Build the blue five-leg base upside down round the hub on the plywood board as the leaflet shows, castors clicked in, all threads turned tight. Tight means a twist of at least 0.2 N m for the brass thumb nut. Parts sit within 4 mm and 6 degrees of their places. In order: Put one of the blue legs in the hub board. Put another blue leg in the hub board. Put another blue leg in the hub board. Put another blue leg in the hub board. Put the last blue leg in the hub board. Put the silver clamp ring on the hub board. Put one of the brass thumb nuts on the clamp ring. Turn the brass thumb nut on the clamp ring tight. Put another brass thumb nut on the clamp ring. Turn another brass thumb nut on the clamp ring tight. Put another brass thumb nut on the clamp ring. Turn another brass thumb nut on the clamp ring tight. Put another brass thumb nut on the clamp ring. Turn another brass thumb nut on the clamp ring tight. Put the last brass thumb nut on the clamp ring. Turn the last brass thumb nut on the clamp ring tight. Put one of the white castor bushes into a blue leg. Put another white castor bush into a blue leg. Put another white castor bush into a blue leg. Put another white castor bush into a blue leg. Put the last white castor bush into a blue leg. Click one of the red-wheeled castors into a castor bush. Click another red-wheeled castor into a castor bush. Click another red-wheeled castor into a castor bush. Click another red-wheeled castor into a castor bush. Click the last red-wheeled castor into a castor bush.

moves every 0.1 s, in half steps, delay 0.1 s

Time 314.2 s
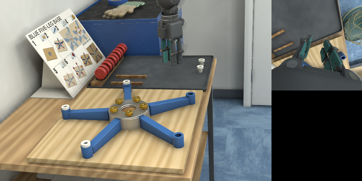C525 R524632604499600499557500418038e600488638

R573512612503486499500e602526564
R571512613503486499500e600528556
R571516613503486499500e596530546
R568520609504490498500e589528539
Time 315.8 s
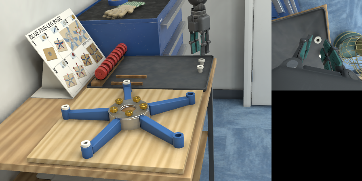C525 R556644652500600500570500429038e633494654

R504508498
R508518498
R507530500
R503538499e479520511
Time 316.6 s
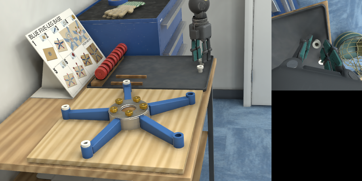C525 R557653652500600500570499429038e628499656

hold
R500500500
R500500500500500500462
hold
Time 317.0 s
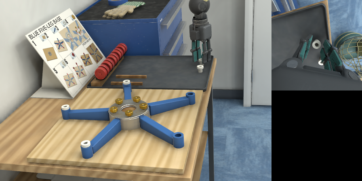C525 R557654652500600500570500429038e627499656

hold
hold
R499496497
R498478492
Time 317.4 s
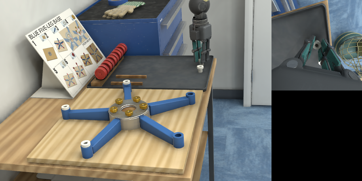C525 R557654652500600500570500429022e627499656

R494458480
R486448447e501462472
R479448413e481456462
R471454392500496500500e461454454
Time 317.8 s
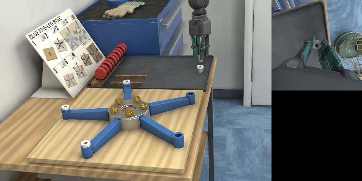C525 R555646647500600500570500429022e628494653

R469462381500492500500e450458452
R470470375500492500500e442466449
R468474374497490501500
R467478373497488501500
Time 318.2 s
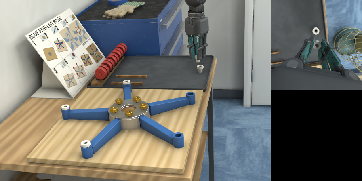C525 R549638622500600501573501432022e617483641

R468480371497488501500e431476440
R468484371497490501500e431480437
R467484373497490501500e432484436
R468486371497488501500e432488431
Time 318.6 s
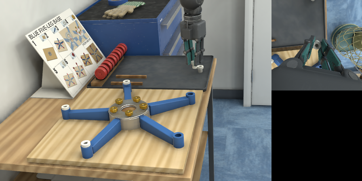C525 R542634595500600501579501438022e601477626

R466488370497488501500e432490428
R466490370497490501500e434494425
R465492372497490501500e436498424
R467494373499488502500e438502423
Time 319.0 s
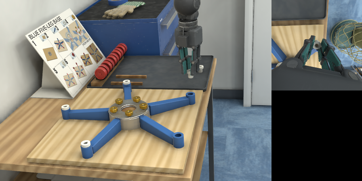C525 R535631567500600501584500445022e585474609

R466494370499488502500
R466498370497490501500
R466500370497490501500
R465502372497488501500e446520424
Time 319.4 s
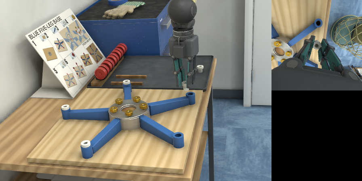C525 R528630540500600501588501452022e572474590

R465506372497488501500e446526424
R465510372497490501500e448528418
R467516375499492502500e450530414
R471522392e455532422
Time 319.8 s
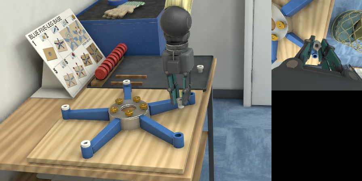C525 R520632512500600501592500460022e560478572

R476526414497498501500e464532433
R483528444e473526452
R490526470e480520471
R496514488e490510486
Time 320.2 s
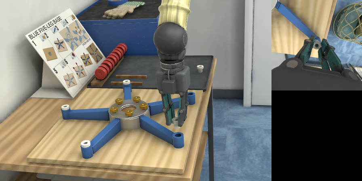C525 R516637494500600501592500462022e552485557

Re498502496
hold
hold
hold
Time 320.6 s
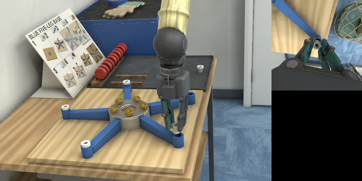C525 R515639492500600500592500462022e550486555

R502502501
R506502502
R506504502
R503508499
R500510500
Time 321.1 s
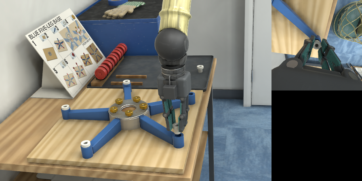C525 R516640492500600500592500462022e551486555

R500512500
R500510500
R500510500
R500510500
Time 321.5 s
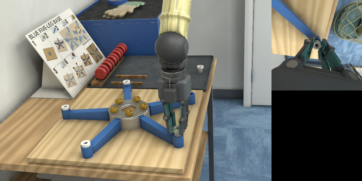C525 R516642492500600500592500462022e550487554

R501512498
R501510498
R500510500
R500508500
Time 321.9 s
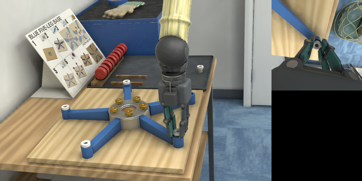C525 R516645492500600500592500462022e548488552

hold
hold
hold
R500498500500500500516
hold
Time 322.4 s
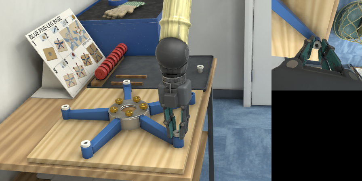C525 R516645492500600500592500462022e548489551

R500500500
hold
R501490503
R503472507
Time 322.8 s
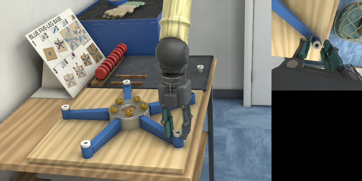C525 R516645492500600500592500462038e548489552

R507458526e524474541
R516458557e530470564
R523464588e539468581
R526472609500498500500e544470592
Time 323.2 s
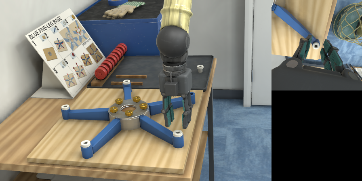C525 R518638498500600500592500462038e553483560

R531478619e547474598
R534484623501496498500
R533488625501496498500
R531492624501496498500e556490599
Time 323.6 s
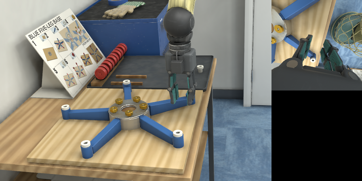C525 R524633523499600499593500463038e564477581

R531494624503496499500e559494598
R532496626503496499500e562498596
R533498625e567502597
R533500625503496499500
